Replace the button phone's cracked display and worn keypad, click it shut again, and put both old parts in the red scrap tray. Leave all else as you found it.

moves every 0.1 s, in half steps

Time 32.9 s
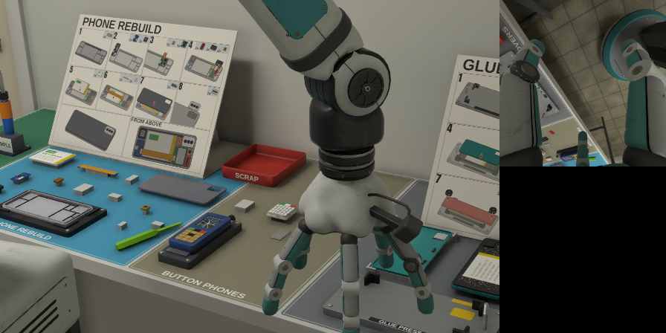C523 R521622457500600500407500536158t500410647i585472647m553573647r447573647l415472647e458484429

R498498499
Ri502499499l498499499
Ri510497495l490497495
Ri519494489l481494489
Ri518494489l482494489
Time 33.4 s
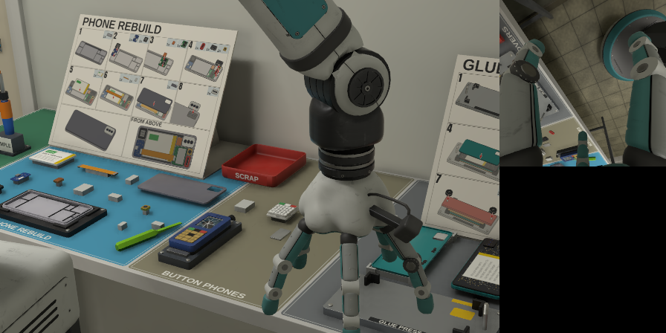C523 R521622457500600500407500536158t500410647i598468640m553573647r447573647l402468640e457484429

Ri516495489l484495489
Ri512496491l488496491
hold
hold
hold
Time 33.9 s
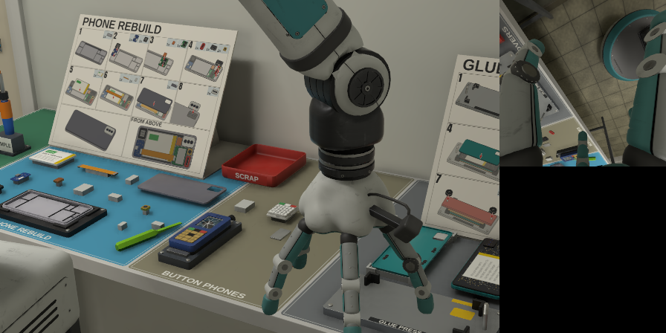C523 R521622457500600500407500536158t500410647i613463629m553573647r447573647l387463629e458484429

B502502500
B509506500
B518512500
B527518500
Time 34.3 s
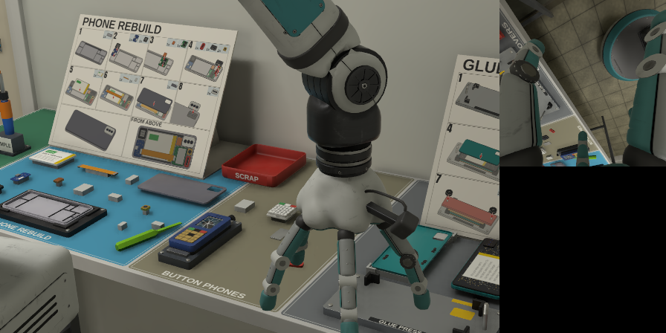C523 R520622460500600500407500536158t500410647i613463629m553573647r447573647l387463629e457484434

B535523500
B542527500
B547531501
B550533501
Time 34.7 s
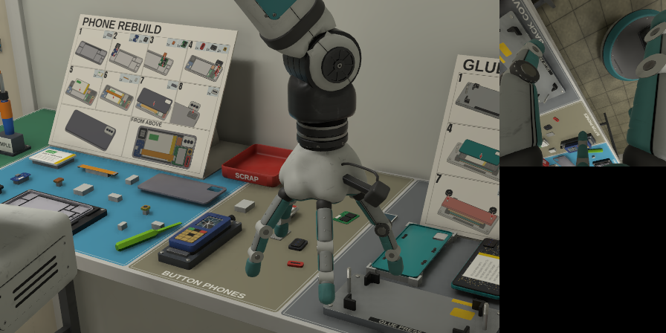C523 R516622481500600500407500536158t500410647i613463629m553573647r447573647l387463629e452484454

B553535500
B554535500
B553535500
B551533500
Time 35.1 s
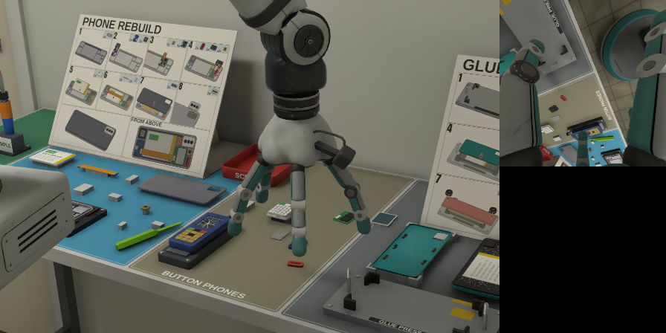C523 R510622509500600500407500536158t500410647i613463629m553573647r447573647l387463629e446484481

B547531500
B541528501
B535523501
B528518500
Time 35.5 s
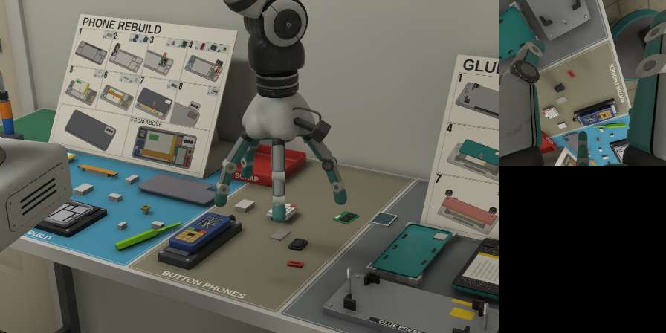C523 R506622528500600500407500536158t500410647i613463629m553573647r447573647l387463629e442484502

B519513500
B510507500
hold
hold
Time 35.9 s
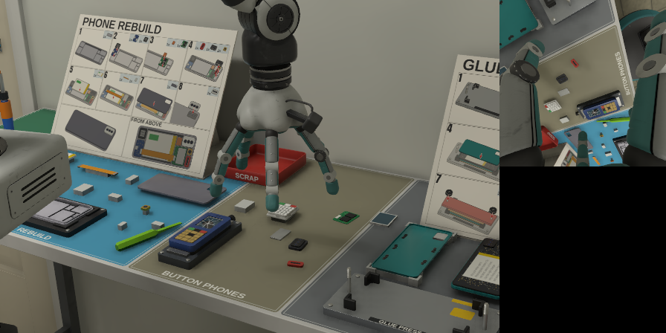C523 R504622537500600500407500536158t500410647i613463629m553573647r447573647l387463629e440484509

hold
hold
hold
hold
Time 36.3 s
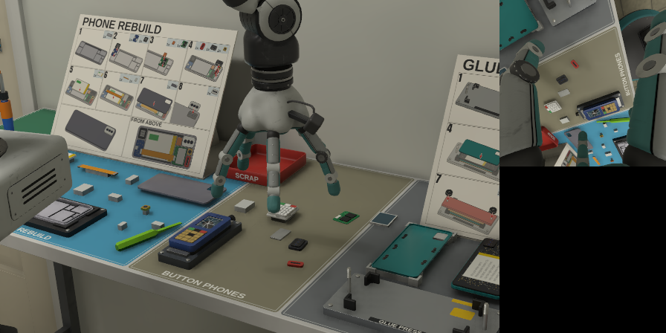C523 R504622536500600500407500536158t500410647i613463629m553573647r447573647l387463629e440484509

hold
hold
R484496509500502500500t500504500m498497500r502497500
R466496521500504500500t500507500m496494500r504494500
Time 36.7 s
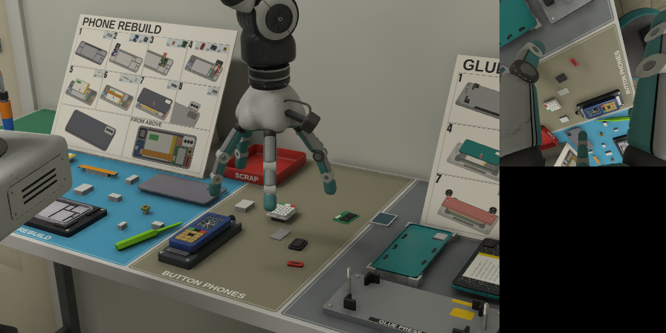C523 R503622537500600500407500537158t500411647i613463629m552572647r448572647l387463629e440484509

R450494534500508500500t500510500m494492500r506492500
R438492540500512500500t500510500m494492500r506492500
R428490548500516500500t500509500m494492500r506492500
R424490550500516500500t500507500m494492500r506492500
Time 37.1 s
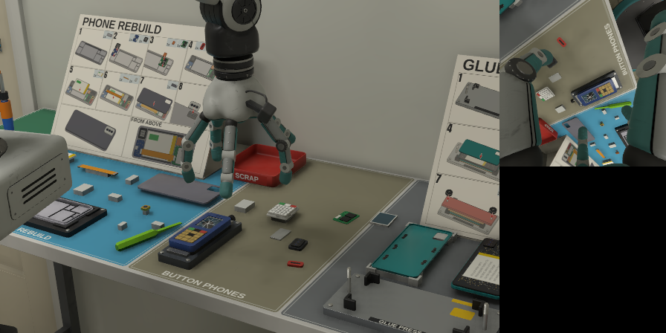C523 R488620547500600499411501546134t500425647i613463629m544561647r456561647l387463629e432481511

R429492546502514501500t500505500m494491500r506491500
R442494538502512501500t500505500m494491500r506491500
R457494527502508501500t500506500m494491500r506491500
R470496518502504501500t500507500m493491500r507491500
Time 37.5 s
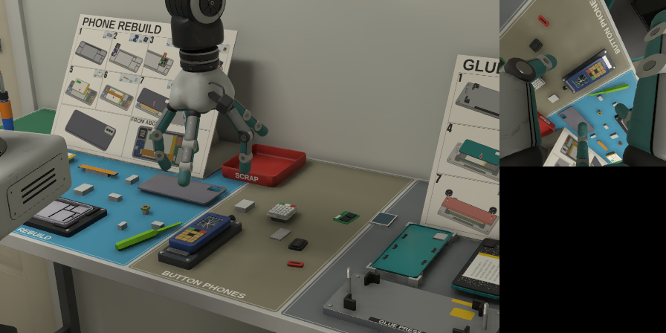C523 R477619555500600500415500552113t500432647i613463629m537550647r463550647l387463629e426479512

R484498509t500508500m493491500r507491500
R496498502t500508500m493491500r507491500
Rt500508500m493491500r507491500
Rt500508500m493491498r507491498
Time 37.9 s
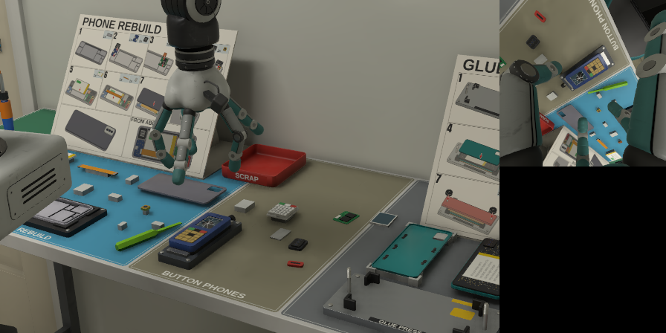C523 R476619556500600500415500553088t500442647i613463629m529540647r471540647l387463629e425479512

Rt500508500m493490494r507490494
Rt500509500m497496498r503496498
R499498497t500510499m498497496r502497496
Rt500511496m499498497r501498497
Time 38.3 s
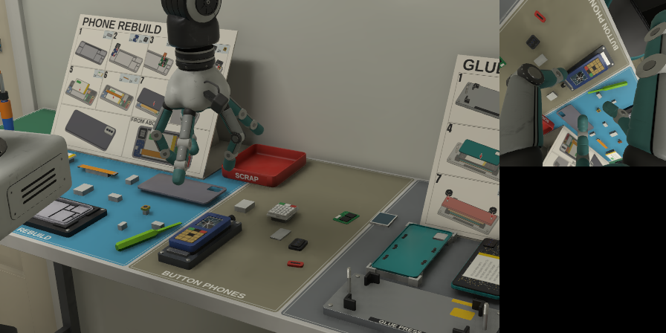C523 R476619556500600500415500553069t500453646i613463629m524533642r476533642l387463629e425479512

R499498497t500509494m499499498r501499498
R499498497t500510498i499501501m495492495r505492495l501501501
Rt500501499i500500499m499499499r501499499l500500499
Rt500502498i500500499l500500499
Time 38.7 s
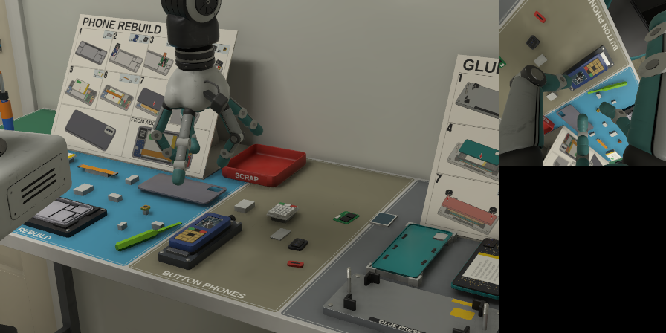C523 R476619555500600500415500553056t500462643i612464630m521528639r479528639l388464630e425479512

R499504497t500508494i498500502m498497499r502497499l502500502
R499516497t500500498i501500499m501502500r499502500l499500499e500518500
R501532498t500498499e498536499
R500546500e500546500
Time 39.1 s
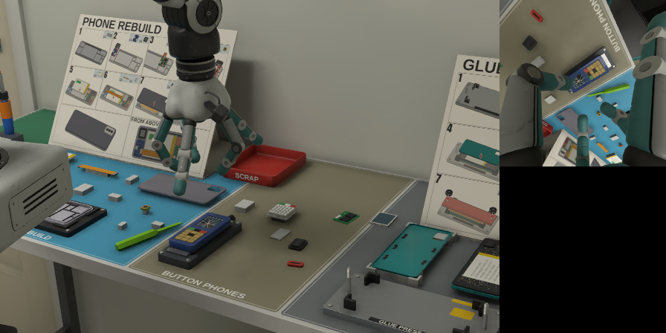C523 R476624555500600500415500553058t500463639i610464632m521530639r479530639l390464632e425483512

R500550500e504546505
R499548497i502499498l498499498e504544505
R499542497i502499498l498499498e502542501
R499530497e493538495
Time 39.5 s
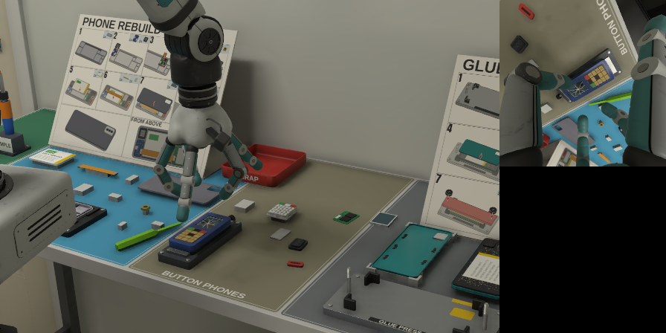C523 R476634555500600500415500553060t500462639i609465633m522531639r478531639l391465633e426493513

R500514500i504499496l496499496e492524494
hold
hold
R499500497
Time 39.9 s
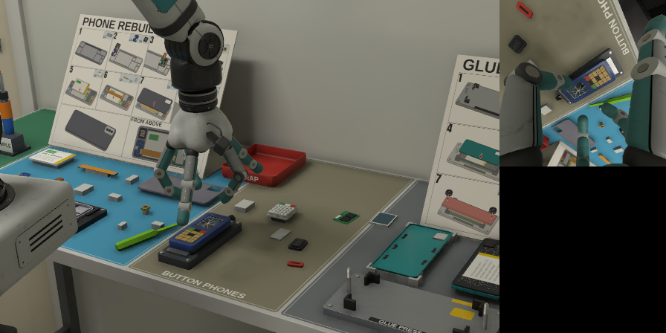C523 R476635556500600500415500553060t500462639i609465633m522531639r478531639l391465633e425496512

hold
hold
R493512500500502500500
R489526502
R486540503
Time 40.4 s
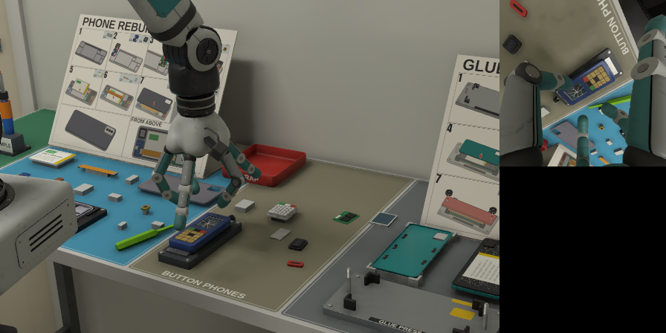C523 R474638556500600500415500553060t500462639i609465633m522531639r478531639l391465633e426496513

R484548501500502500500
R489550502
R494546501
R498536499
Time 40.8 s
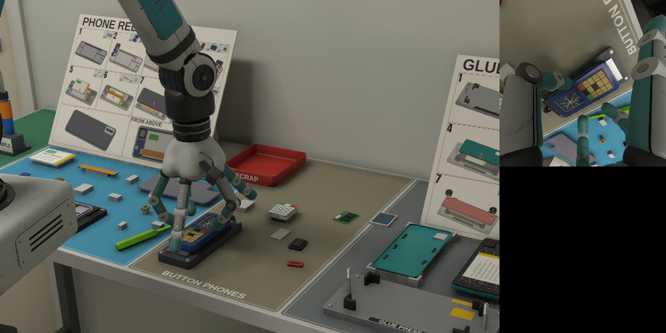C523 R472647556500600500416500554060t500462639i609465633m522531639r478531639l391465633e432500519

R498526499
R498516499
R499510497
R499504497
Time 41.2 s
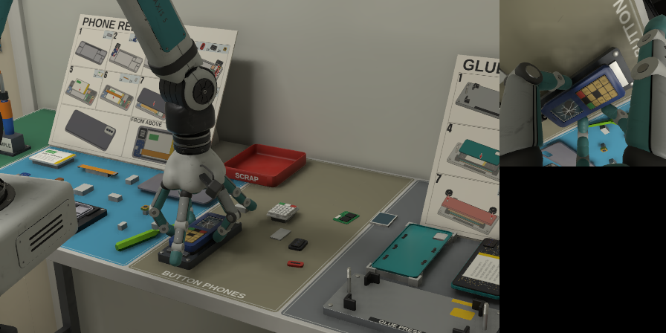C523 R472653556500600500416500554060t500462639i609465633m522531639r478531639l391465633e434502522

hold
Rt500502498m499499498r501499498
Rt500505494m497496494r503496494
Rt500509494m495493494r505493494
Rt500508497m494492496r506492496
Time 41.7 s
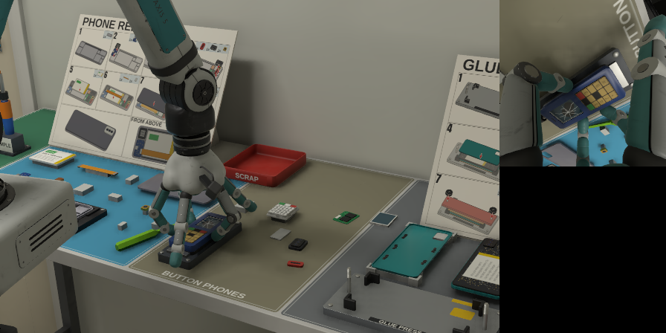C523 R472653556500600500416500554053t500465635i609465633m520528635r480528635l391465633e434502522

Rt500503502m499497500r501497500
Rt500513495i501499499m494490495r506490495l499499499
Rt500524486i498500501m489483489r511483489l502500501
Rt500527482i496501503m487480486r513480486l504501503
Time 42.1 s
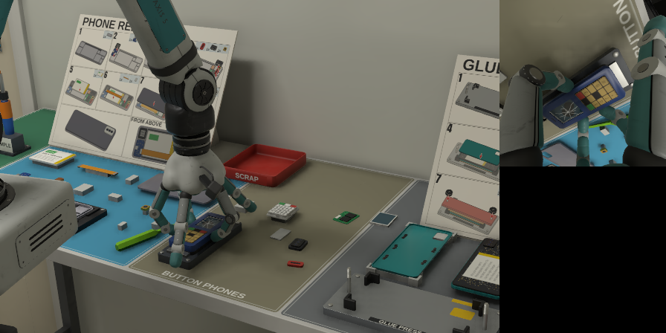C523 R472653556500600500416500554050t500466637i608465634m518527635r481527635l392465634e434502522

Ri495502504m487480484r513480484l505502504
Rt500525481i497501503r512479484l503501503
Ri498501501l502501501
Rm489480485r511479485
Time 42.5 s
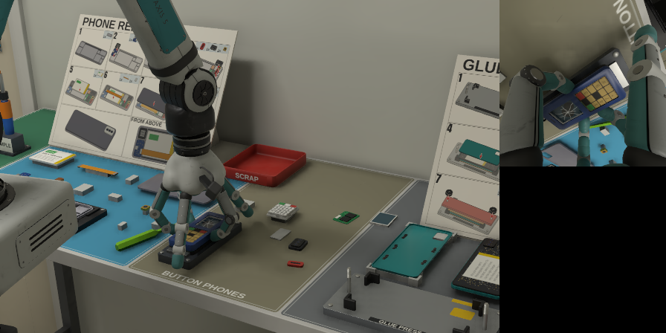C523 R472653556500600500416500554047t500468636i600467640m515526633r483527634l400467640e435502522

Ri498501501m493481489l502501501
Ri495502503l505502503
Ri494502504r509479486l506502504
R501496498
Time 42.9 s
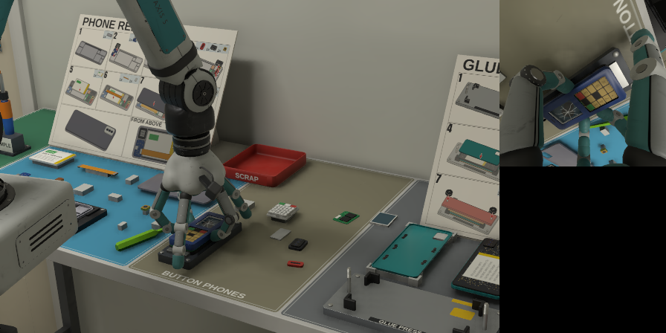C523 R472653556500600500416500554047t500467636i597469641m515526633r484527634l403469641e435502522

R501492498
R501490498m494482490r508479486
R501488498
R499488497t500526482m495481490r506480489
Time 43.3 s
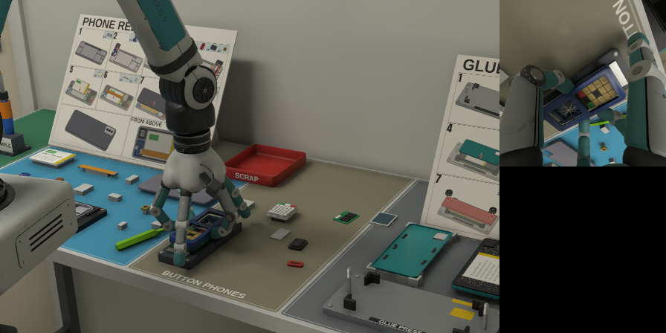C523 R472652556500600500416500554046t500467636i594470644m515526633r484526633l406470644e434502521

R499488497
R498488499
R498486499
R499484497
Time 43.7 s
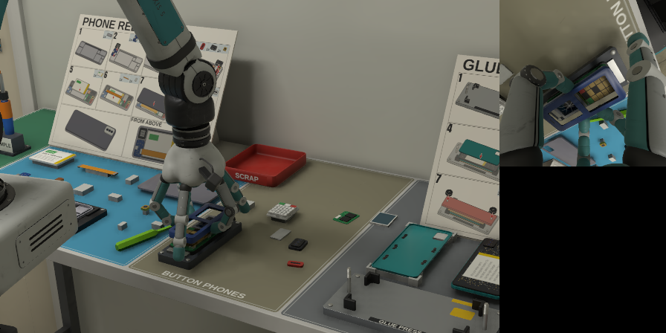C523 R472649556500600500416500554046t500466636i594470644m515525633r484526633l406470644e432500520

R499482497t500527481m496481491r505480490
R499480497
R498480499
R498484499
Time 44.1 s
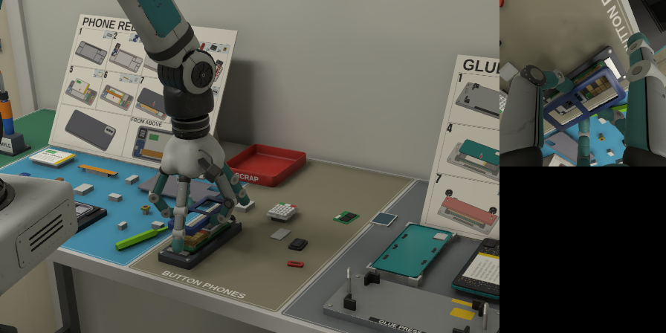C523 R472645556500600500416500554047t500466636i594470644m516525633r484526633l406470644e430499517

Rt500527480m497480490r504480489
R501498498
hold
Rm497481491r503480490
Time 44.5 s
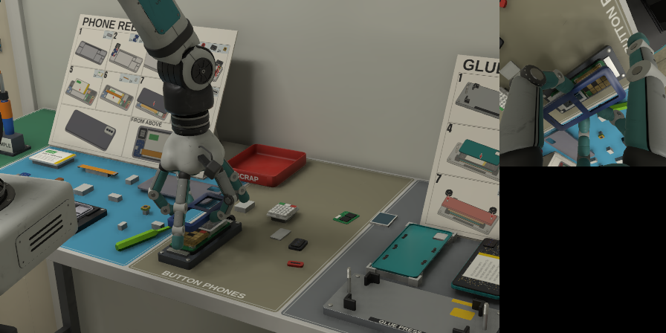C523 R472645556500600500416500554047t500466636i594470644m516525633r484526633l406470644e429498517

R507496505t500524483m500483493r501482492
R524492519t500520487i499500500m502486496r498485495l501500500
R544492535500496500500t500516490i498500501m505489498r495488497l502500501
R564496551500494500500t500512493i497501501m506493500r494492499l503501501
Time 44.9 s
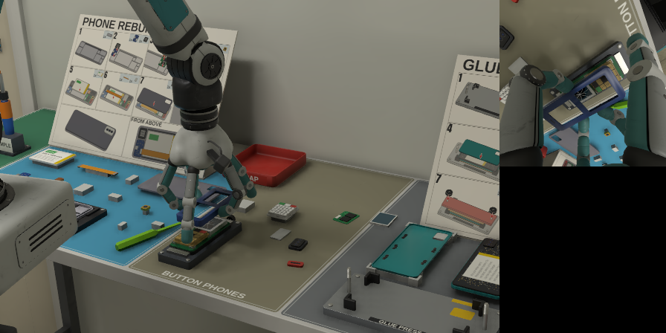C523 R477644560500600500415500553048t500466636i593470644m517525634r483525634l407470644e431500519

R577498565500492500500t500508495m505496499r495495499
R585498571500492500500t500507497m504497499r496496499
R587498572501492498500t500505498i499500500r497497499l501500500
R585498571501490498500t500504499m503498500r497497500l500500499
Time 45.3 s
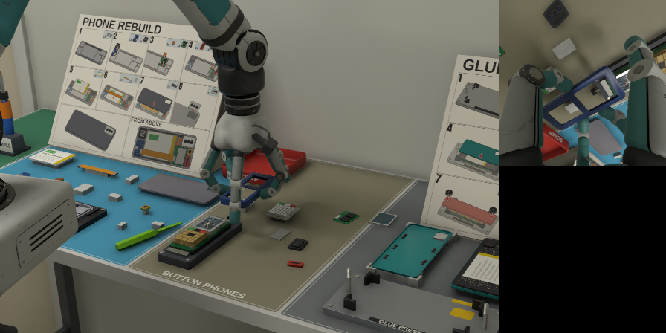C523 R495644576500600500412500548050t500465636i590471645m518527634r482526634l410471645e441508528

R585498571501490498500i503499498r498498500l497499498
R585498571501492498500t500504498i506498497l494498497
R582508568501492498500i508497496m502498500r498499500l492497496
R577528565501492498500t500503499i508498496l492497496
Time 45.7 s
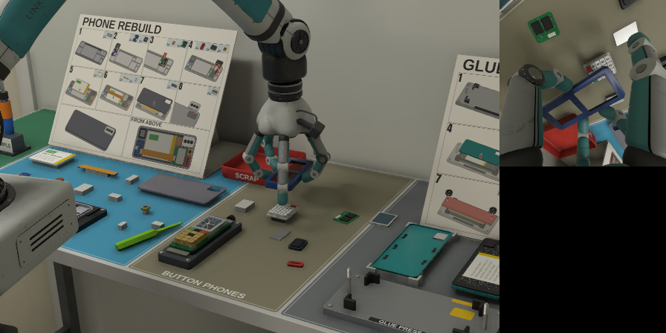C523 R513644591500600499409500542051t500465637i595469642m518527634r481527634l405469642e451521537

R561544549501494498500i506498496m502499500l494498496
R534552528i505498496l495499497
R512546511i504499497l496499497
R502534501i504499497
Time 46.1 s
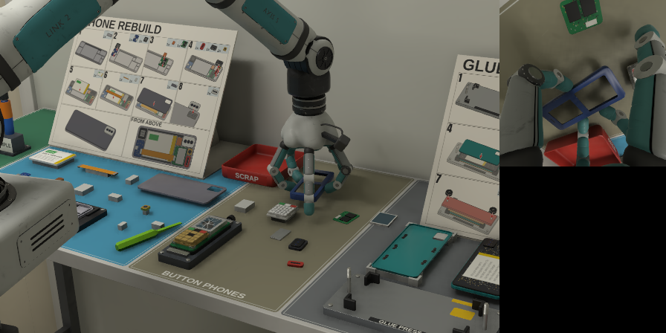C523 R521654599500600499408500540052t500465637i601467639m519527635r481527635l399467639e458534543

R498520499t500502499l497499498
R498512499
R498506499i502499499r499499500
hold
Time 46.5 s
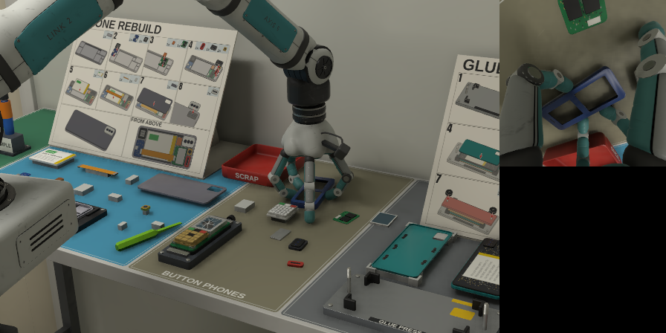C523 R522658599501600500408501540052t500465636i604466636m519528635r481527635l395466636e459536543

R498504499
Rl499500499
hold
Rt500501500m500499500r500499500
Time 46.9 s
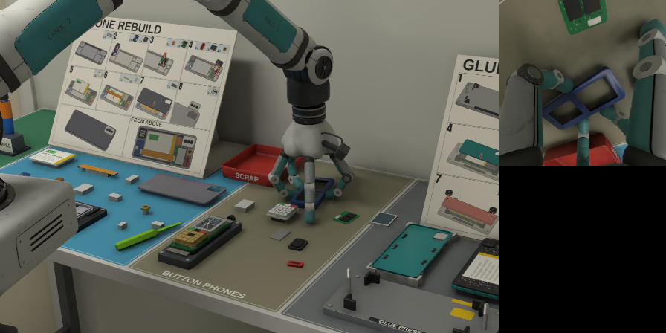C523 R522658599501600500408501540052t500465636i605466636m519528635r481528635l395466636e459536543

Rt500500501m500499500r500499500l500500501
Rm500500501r500500501
Rt500499501m501501501r499501501
Rt500498502m501501502r499501502
Rt500498503m502501503r498502503
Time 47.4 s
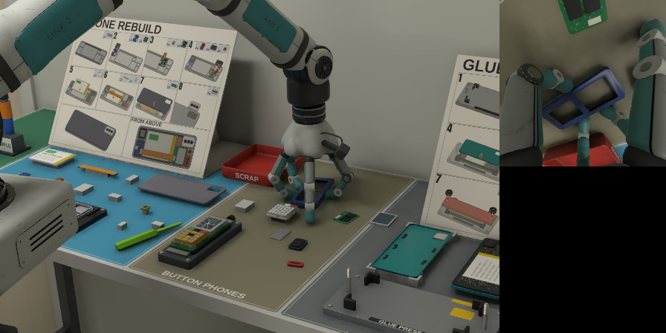C523 R522658599501600500408501540053t500465636i605466636m519529635r481529635l395466636e459536543

Rt500495505m503503505r497503505
Rr496504505
Rm504504504
Rt500496501m504505504r495504504
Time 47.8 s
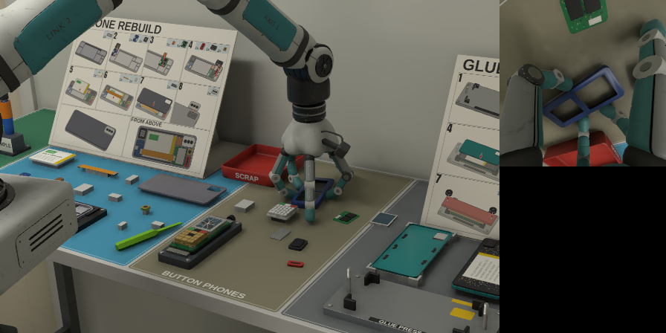C523 R522657599501600500408501540055t500464639i605466636m520529638r481529638l395466636e459536543

Rt500497500
Rt500498499m504505504r494504504
Rt500500499m505506504r494505504
Rt500501500
